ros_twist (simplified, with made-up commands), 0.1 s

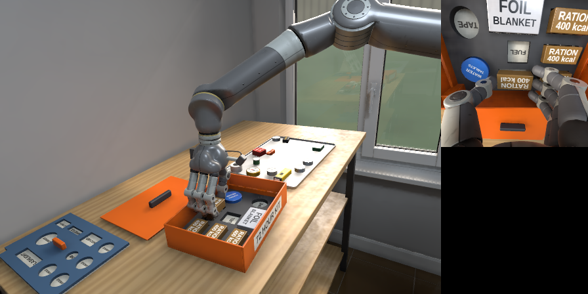R 722 282 55, 2 5 -100, -11 99 5, 72, tips 0 -48 176, 30 44 178, 0 48 178, -30 43 178. Base. Camera 260 825 484, 57 -74 -35, -81 -58 -9

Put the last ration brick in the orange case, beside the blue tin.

twist: {linear: {x: -0.002, y: 0.000, z: -0.033}, angular: {x: 0.00, y: 0.00, z: 0.00}}
gripper: {position: 0.057}
thumb: {thumb_x: 0.000, thumb_y: 0.000, thumb_z: 0.000}
index: {index_x: 0.000, index_y: 0.000, index_z: 0.000}
middle: {middle_x: 0.000, middle_y: 0.000, middle_z: 0.000}
ring: {ring_x: 0.000, ring_y: 0.000, ring_z: 0.000}
cmd_vel: {linear: {x: 0.000, y: 0.000}, angular: {z: 0.00}}
